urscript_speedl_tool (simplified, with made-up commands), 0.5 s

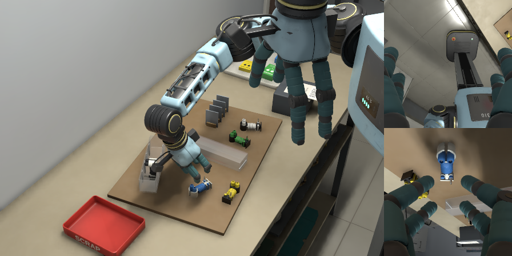R 9 945 1038, 35 91 23, -60 2 80, 30, tips 19 -24 131, 19 23 131, -19 23 131, -19 -22 131. L 126 406 578, 0 100 0, -32 0 95, 112, tips 19 66 131, 19 -66 131, -19 -66 131, -19 66 131. Base. Camera 1040, 0 61 79, 100 0 0

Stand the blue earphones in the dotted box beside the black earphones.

right: speedl(in_tool([0.012, -0.003, 0.028, 0.00, 0.00, 0.02]), a=5)
right: rq_move(186)
right: set_thumb([0.000, 0.000, 0.000])
right: set_index([0.000, 0.000, 0.000])
right: set_middle([0.000, 0.000, 0.000])
right: set_ring([0.000, 0.000, 0.000])
left: speedl(in_tool([0.000, 0.000, 0.000, 0.00, 0.00, 0.00]), a=5)
left: rq_move(0)
left: set_thumb([0.000, 0.000, 0.000])
left: set_index([0.000, 0.000, 0.000])
left: set_middle([0.000, 0.000, 0.000])
left: set_ring([0.000, 0.000, 0.000])
set_base([0.000, 0.000, 0.000])
